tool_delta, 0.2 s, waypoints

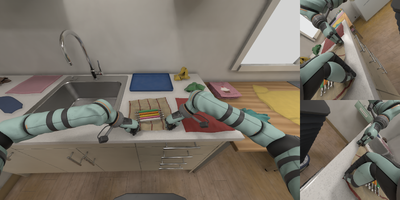R 101 442 266, 0 100 -1, -100 0 -3, 0, tips 12 36 102, 14 44 103, 5 38 52. L -78 442 239, 0 100 0, -96 0 -29, 0, tips 7 -41 103, 15 -40 104, 5 -37 62. Base. Head 0 35. Camera 1363, 0 68 73, 100 0 0

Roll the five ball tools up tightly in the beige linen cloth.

R500500501t504524487i505477486m500499501 L500500501t506500502i500500501m500500500 B500500500
